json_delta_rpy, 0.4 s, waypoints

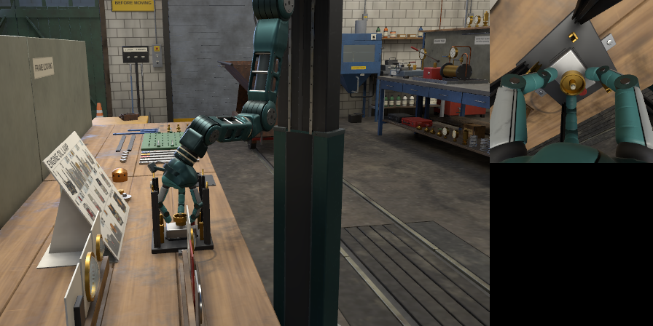R 487 2 73, -3 -10 -99, -96 28 0, 48, tips 0 -32 152, 28 16 152, -28 16 152. Base. Camera 1306 969 517, -73 -65 -23, -66 75 -1

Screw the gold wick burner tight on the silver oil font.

{"arm": {"position": {"x": -1.1, "y": 0.3, "z": 0.1}, "rotation": {"roll": 0.2, "pitch": 0.4, "yaw": -7.1}, "grip": 0.25, "thumb": {"thumb_x": 0.0, "thumb_y": 7.1, "thumb_z": 0.0}, "index": {"index_x": -5.5, "index_y": -2.9, "index_z": 0.0}, "middle": {"middle_x": 4.0, "middle_y": -2.6, "middle_z": 0.0}}}
